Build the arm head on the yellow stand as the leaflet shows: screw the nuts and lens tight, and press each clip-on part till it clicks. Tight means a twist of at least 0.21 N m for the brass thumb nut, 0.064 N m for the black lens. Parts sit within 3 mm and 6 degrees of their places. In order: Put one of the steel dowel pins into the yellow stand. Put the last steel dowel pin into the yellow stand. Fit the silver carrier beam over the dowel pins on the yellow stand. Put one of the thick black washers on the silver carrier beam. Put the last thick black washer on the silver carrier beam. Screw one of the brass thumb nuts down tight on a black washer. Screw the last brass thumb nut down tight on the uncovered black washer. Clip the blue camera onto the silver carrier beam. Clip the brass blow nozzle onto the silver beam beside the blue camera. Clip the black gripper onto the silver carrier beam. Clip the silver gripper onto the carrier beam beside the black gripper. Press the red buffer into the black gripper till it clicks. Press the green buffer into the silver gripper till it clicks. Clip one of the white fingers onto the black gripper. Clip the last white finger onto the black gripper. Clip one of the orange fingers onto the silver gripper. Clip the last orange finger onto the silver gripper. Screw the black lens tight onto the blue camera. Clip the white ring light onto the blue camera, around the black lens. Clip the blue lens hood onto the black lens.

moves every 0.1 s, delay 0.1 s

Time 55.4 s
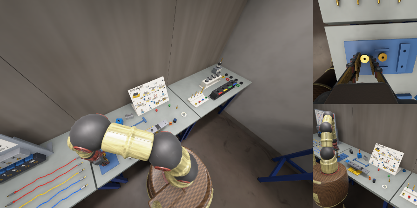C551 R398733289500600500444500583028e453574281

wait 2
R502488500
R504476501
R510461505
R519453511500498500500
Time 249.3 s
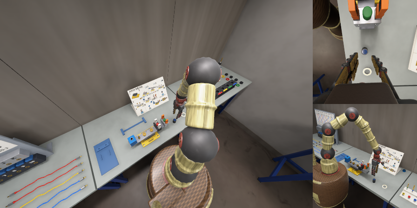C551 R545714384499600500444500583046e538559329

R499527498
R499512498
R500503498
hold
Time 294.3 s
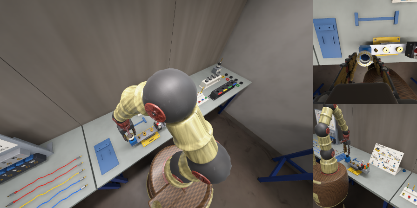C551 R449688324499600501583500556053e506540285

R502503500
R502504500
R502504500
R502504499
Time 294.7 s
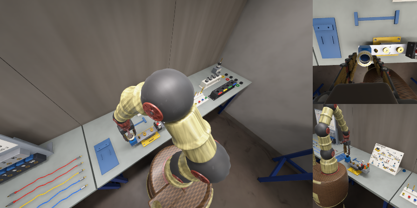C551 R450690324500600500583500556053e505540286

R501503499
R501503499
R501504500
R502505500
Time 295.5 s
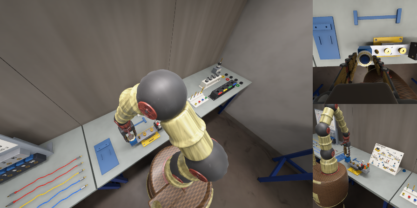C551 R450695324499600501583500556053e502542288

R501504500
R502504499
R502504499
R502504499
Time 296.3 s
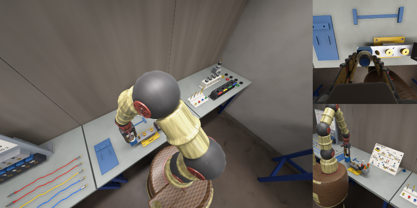C551 R449699324499600501583500556053e499544290

R502506499
R502508499
hold
R502504499
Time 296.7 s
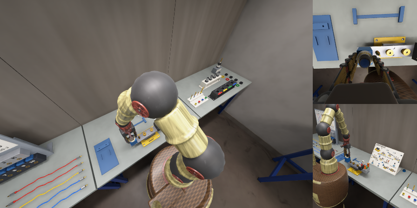C551 R449700324499600501583500556053e498545291

R501498499
hold
hold
hold
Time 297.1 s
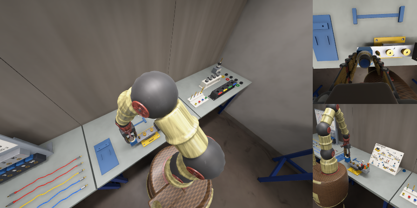C551 R450700324499600501583500556053e498545290

hold
hold
R501498499500500500515
hold
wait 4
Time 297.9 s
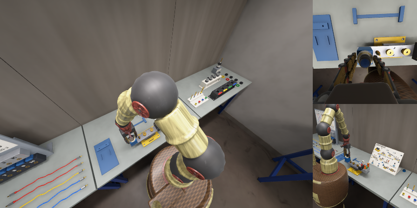C551 R450700324500600501583500556065e498544290

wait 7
R502498500
hold
hold
R502499499
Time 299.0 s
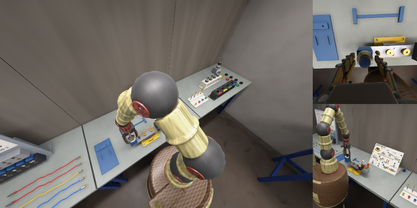C551 R450700324500600501583500556068e499544290

R502497499
R502487499
R501475500
R501459500
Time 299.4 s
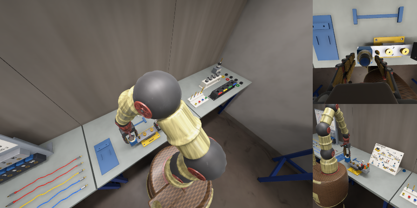C551 R450695324499600501583500556068e502542288

R502447500
R501441500
R501443500
R501455500
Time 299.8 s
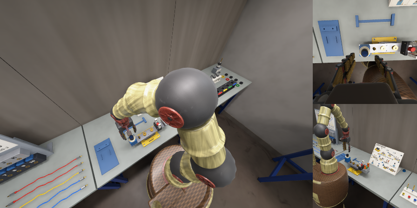C551 R450675324499600501583500556068e512536281

R501469500
R501485500
R501494500
hold
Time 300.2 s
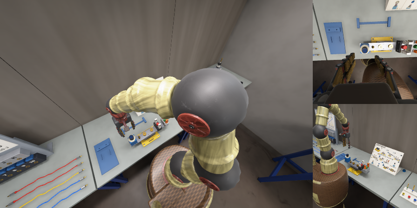C551 R450665324499600501583500556068e519533276

hold
B500499500
B501493500
B502481500
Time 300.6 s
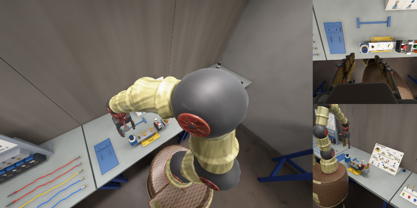C551 R450665324500600501583500556068e520533277

B503467500
B504455500
B504446501
B505440501
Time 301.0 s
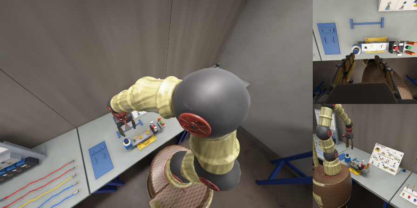C551 R452664325500600501583500556068e519533275

B506437500
R498499498 B505438500
B505443500
B504450501
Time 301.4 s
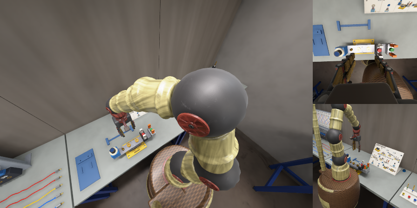C551 R449665324499600500583500556068e518534275

B503461500
B502474500
B501488500
hold
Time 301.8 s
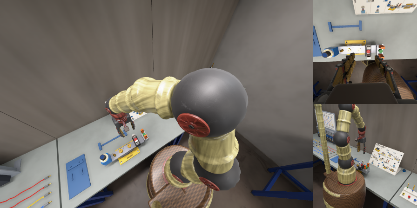C551 R449665323499600500583501556068e517534274

hold
hold
hold
hold
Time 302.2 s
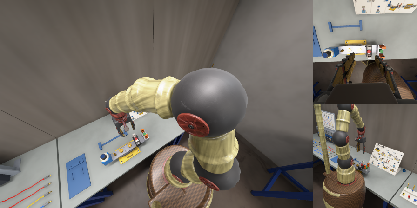C551 R450665324500600501583500556068e520533276

R507498510500500500487
R510499521
R515499537500499501500
R521499550501497502500
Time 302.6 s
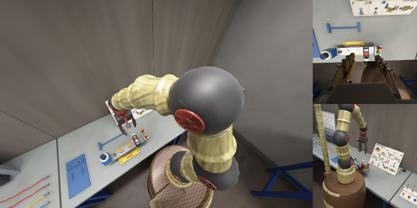C551 R452665330500600500583500556068e519534277

R525498560502495503500
R527498563503494503500
R527498564504492503500
R527499564505491503500
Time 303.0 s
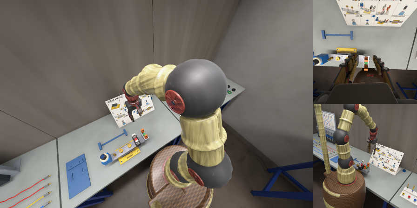C551 R462665355494600501578504562055e517535285

R526499564505490504500
R526498564505490505500
R526498564506489505500
R527498564506489504500
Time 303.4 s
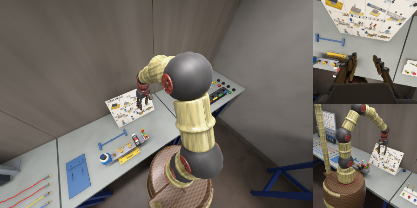C551 R472664382487599505568505573055e517538297

R526498564506489504500
R526498564506490504500
R526499564506490504500
R525499563506491504500
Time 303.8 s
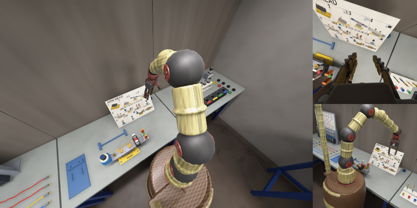C551 R484664412479597509554504584055e519545317

R524500564506493503500
R523503563505494502500
R519513562504495502500
R514525558503497501500
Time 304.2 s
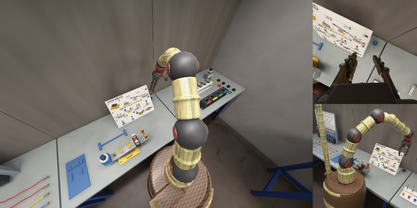C551 R493667439474596512545501589055e522557336

R506540549
R498548540502500500500
R493549526
R490544515
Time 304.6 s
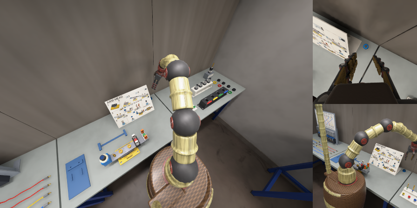C551 R494686456473596512544501590055e522575352

R489539507
R489536504
R489535503
R488536503
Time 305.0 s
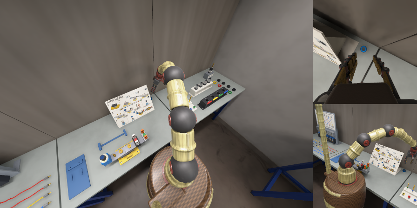C551 R490702460474596513544500590055e520585359

R488537503
R489535503
R491529502
R493520501
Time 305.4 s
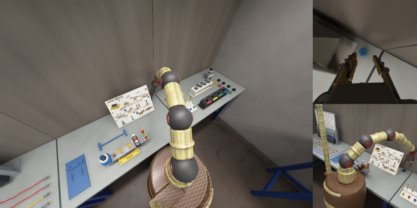C551 R486718462474596513544500590055e517596364

R496510500
hold
R500498498501500500500
hold
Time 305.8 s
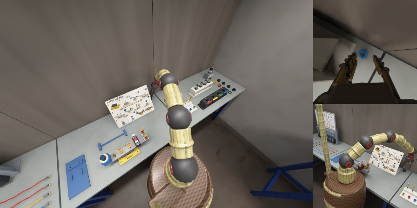C551 R485721462473595513545500590055e516598364

hold
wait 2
R499497498
R498497498
hold
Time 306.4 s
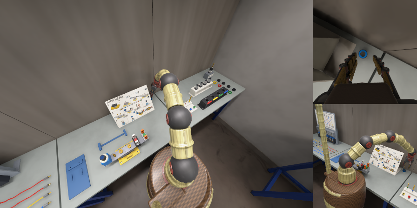C551 R485721462473595514544500590055e516598364

R499498498
hold
hold
R497507498500496500500
R495518497500492500500
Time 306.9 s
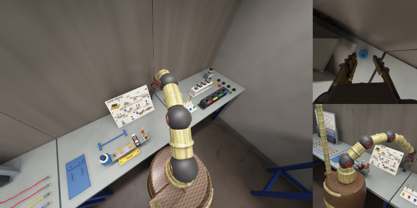C551 R484721462473595514544500590055e516598364

R493527498500491500500
R492527500501493500500
R493522499501496500500
R495514499
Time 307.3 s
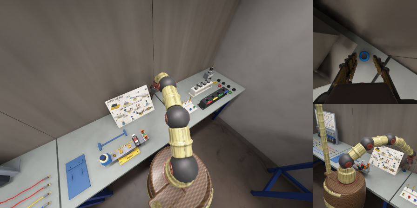C551 R482731462472596510534500594055e515607367

R498504499
hold
hold
R500498499500500500473
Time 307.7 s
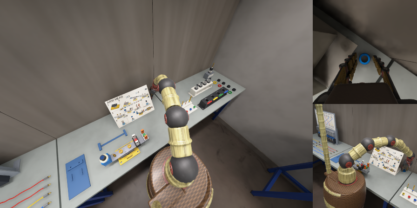C551 R481735462472595510533499594055e514610368

hold
hold
hold
hold
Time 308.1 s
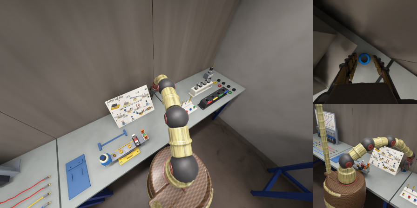C551 R481735463472596510533499594054e514610368

hold
hold
hold
hold
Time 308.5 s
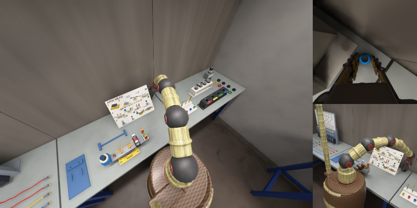C551 R481735463472596510533499594041e514610368

hold
hold
hold
hold
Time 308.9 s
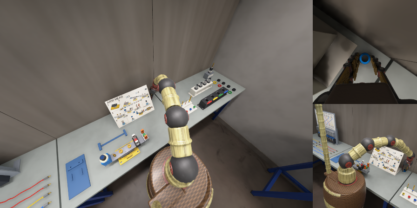C551 R480735463472595511533499594039e514610369

R502491497
R505480495
R508469495
R509462494
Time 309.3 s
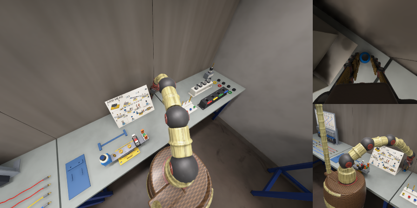C551 R482730461472595511533499594036e516604366

R510460494
R509463494
R506478497
R502492499
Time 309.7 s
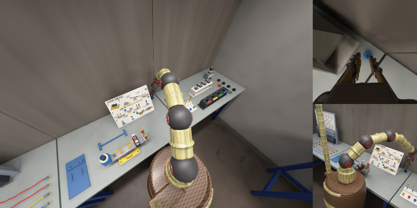C551 R486715460472595511533499594028e518594363

hold
hold
hold
R500497497500500500526
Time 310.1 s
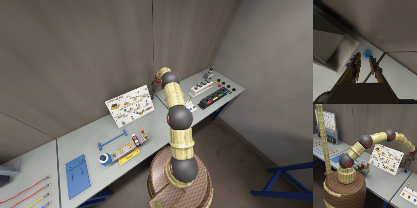C551 R486715460472596510533499594028e518594363

hold
hold
hold
hold
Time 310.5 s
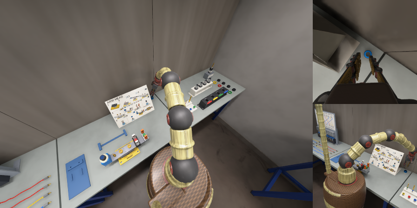C551 R486715460472596510533500594033e518594363

R500498499
hold
hold
hold
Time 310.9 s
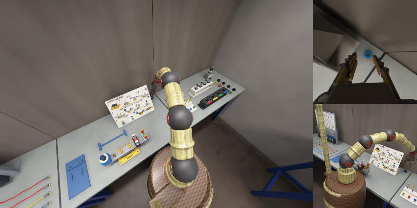C551 R486715460472596510533500594054e518595363

R499504499499504499500
R498511501498508498500
R497517503496517495500
R496519505494525491500
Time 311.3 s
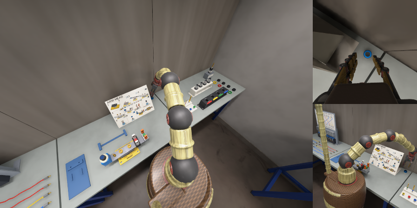C551 R486718461475596510541501591054e516598365

R495520505494527490500
R496521505496524491500
R498522503498516494500
R499523501
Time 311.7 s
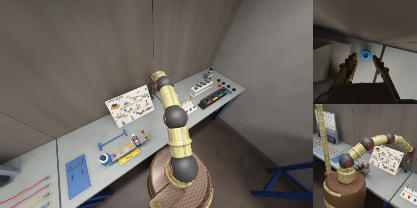C551 R485728464491599508570501571054e510608368

R499519499
R499512499501500500474
R498505499
hold
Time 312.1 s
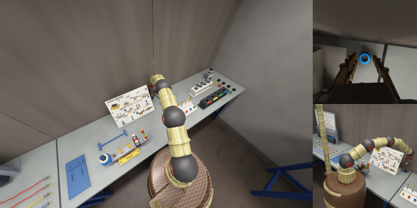C551 R484736464492599508573500569054e509613369

hold
hold
hold
hold
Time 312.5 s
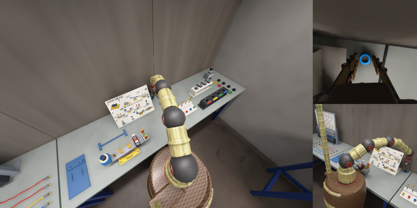C551 R484736465492599509572500569041e509613369

hold
hold
hold
hold
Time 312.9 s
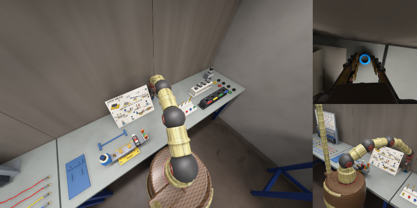C551 R484736465492599509572500569040e509613369

hold
R503488497
R505477494
R507466492
R509462490
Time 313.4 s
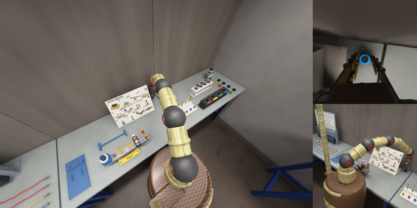C551 R485732464492599509572500569040e510609368

R509460491
R510458491
R512451489
R514441487
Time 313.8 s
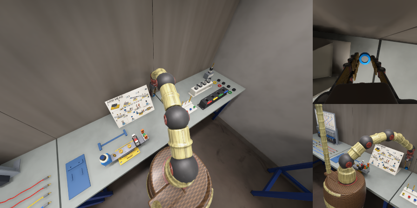C551 R489714460492599509572499569040e513591362

R513435484
R511434479
R505437470
R498442461
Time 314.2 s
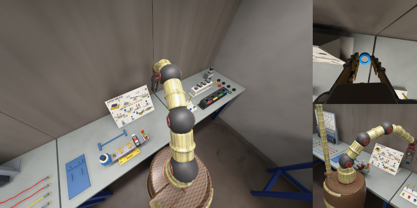C551 R494688453492599510572499569040e516572350

R488453450
R479465443
R472479439
R468489438
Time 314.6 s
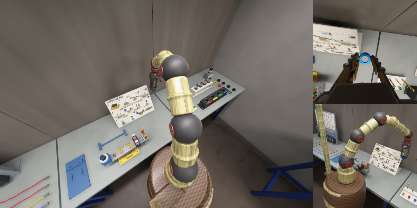C551 R489671432492599510573499569040e515554331

R465496438498500500500
R464498438
R465499438
R465498438
